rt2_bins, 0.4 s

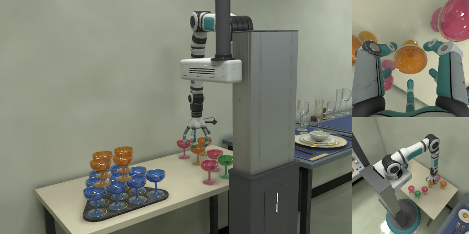R 489 -132 862, 0 0 -100, 12 99 0, 99, tips 0 -58 146, 55 -18 146, 34 47 146, -34 47 146, -55 -18 146. Base. Camera -978 1059 1398, 80 -57 -20, -59 -81 -3

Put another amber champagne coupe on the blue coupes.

0 128 128 107 128 128 128 110 128 128 128 128 129 128 128 128 128 128 128 128 128 129 128 128 128 128
